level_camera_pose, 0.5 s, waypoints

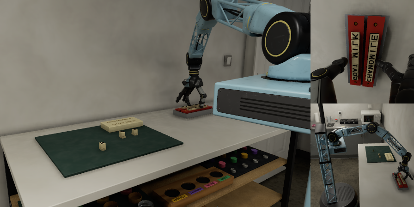R 251 329 1520, 6 100 -6, -62 9 78, 80, tips 0 -54 176, 30 125 156, 0 49 177, -30 125 157. Base. Camera 395, 0 21 98, 100 -2 0
R563582630506600494438509578080t500500500i500500500m500500500r500500500 B500500500

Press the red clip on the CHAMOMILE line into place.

R563584630507599492438511578086m500505502
